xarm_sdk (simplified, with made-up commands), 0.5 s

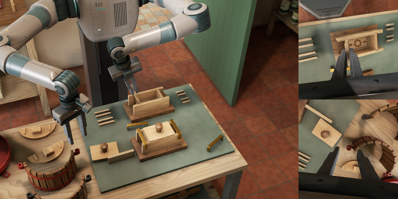R 680 -314 180, 0 1 -100, 39 -92 0, 50. L 477 -19 150, -6 26 -96, 2 97 26, 9. Base. Camera 1673 -407 1247, -69 26 -68, 36 93 0
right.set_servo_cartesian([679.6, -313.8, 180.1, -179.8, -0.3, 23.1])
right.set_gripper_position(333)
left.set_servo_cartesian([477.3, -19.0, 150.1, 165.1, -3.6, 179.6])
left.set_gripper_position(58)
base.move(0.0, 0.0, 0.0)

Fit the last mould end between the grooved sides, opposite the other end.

right.set_servo_cartesian([679.8, -313.6, 180.0, -179.8, -0.3, 23.1])
left.set_servo_cartesian([479.9, -18.5, 142.0, 164.8, -3.1, 180.1])
left.set_gripper_position(0)
base.move(0.0, -0.1, 0.0)
